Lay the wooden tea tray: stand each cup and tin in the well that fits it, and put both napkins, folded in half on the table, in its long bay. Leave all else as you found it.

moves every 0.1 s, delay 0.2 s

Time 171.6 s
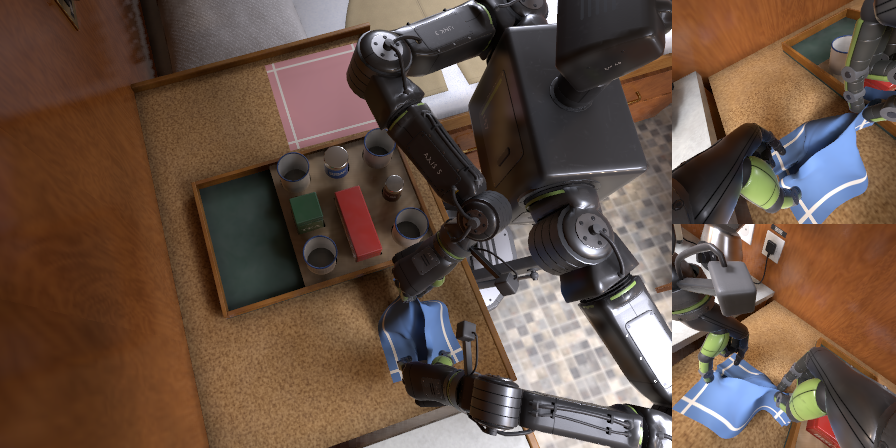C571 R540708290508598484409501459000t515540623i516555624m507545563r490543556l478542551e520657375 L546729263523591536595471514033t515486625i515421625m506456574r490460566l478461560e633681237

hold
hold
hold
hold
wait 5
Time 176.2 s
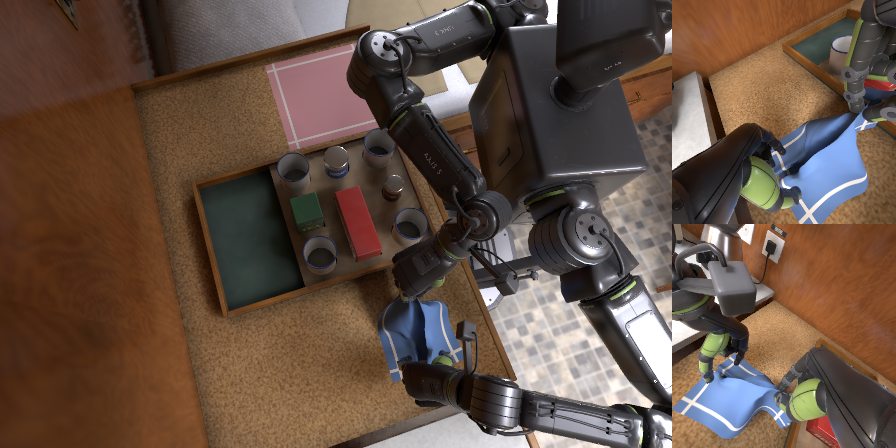C571 R540708290508598484409501459000t515540623i516555624m507545563r490543556l478542551e520657375 L546729263523591536595471514033t515486625i515421625m506456574r490460566l478461560e633681237

hold
hold
hold
hold
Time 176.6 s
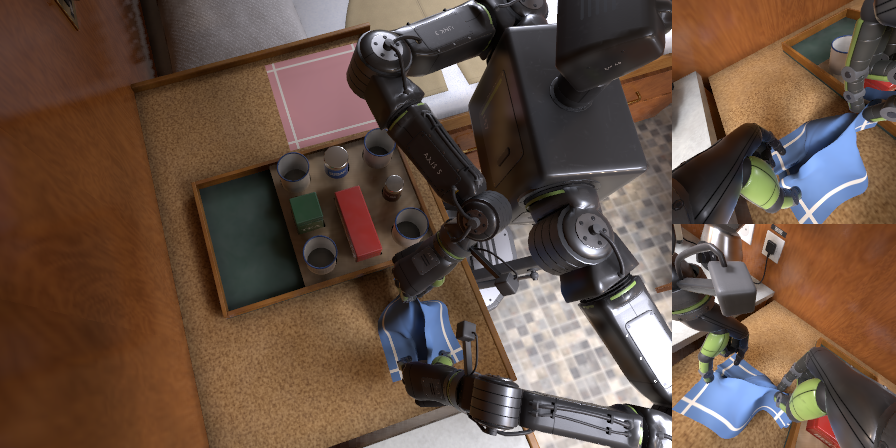C571 R540708290508598484409501459000t515540623i516555624m507545563r490543556l478542551e520657375 L546729263523591536595471514033t515486625i515421625m506456574r490460566l478461560e633681237

hold
hold
hold
hold
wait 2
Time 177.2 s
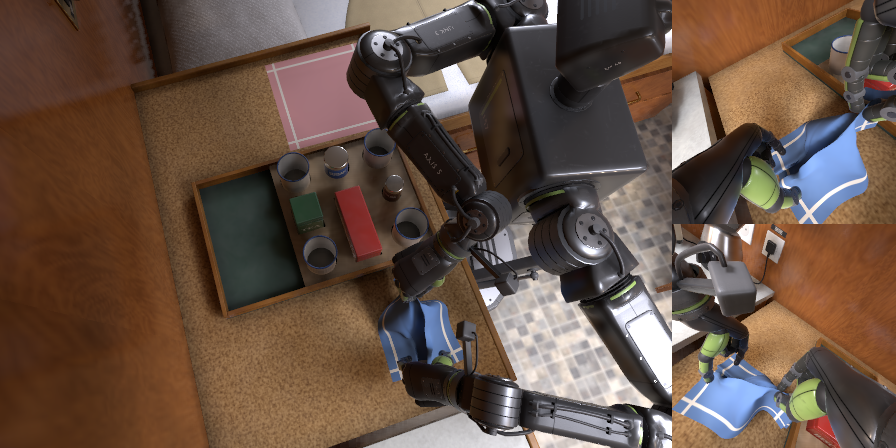C571 R540708290508598484409501459000t515540623i516555624m507545563r490543556l478542551e520657375 L546729263523591536595471514033t515486625i515421625m506456574r490460566l478461560e633681237

hold
hold
hold
hold
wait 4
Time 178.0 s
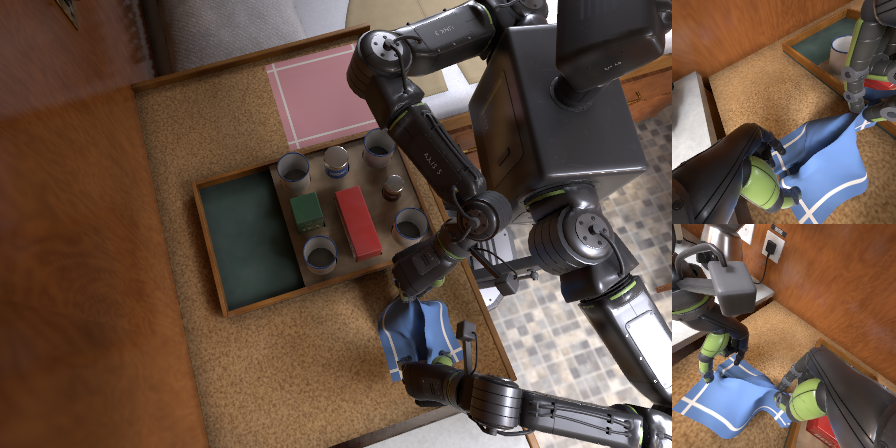C571 R540708290508598484409501459000t515540623i516555624m507545563r490543556l478542551e520657375 L546729263523591536595471514033t515486625i515421625m506456574r490460566l478461560e633681237

hold
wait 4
L502499502t500509500i500490500
L504499503t500518500i500482500
L503499505e503504502
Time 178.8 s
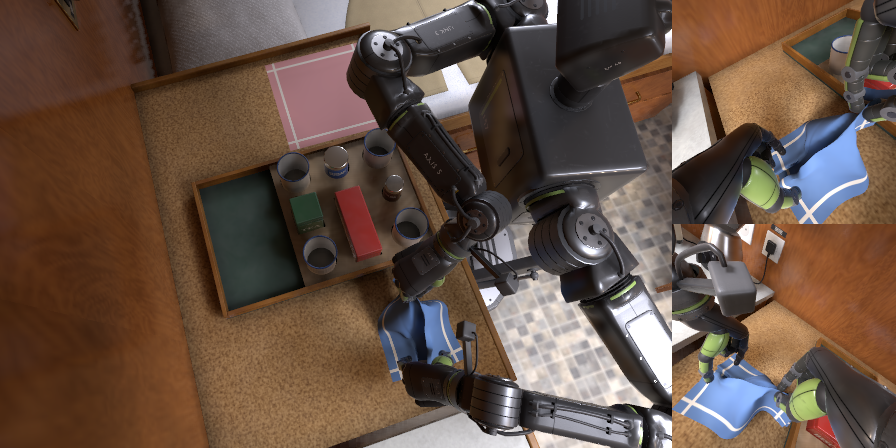C571 R540708290508598484409501459000t515540623i516555624m507545563r490543556l478542551e520657375 L546729263523591536595471514035t515488625i515419626m506456574r490460566l478461560e633681237

L502500506
L501502506
L501503506
L501503506
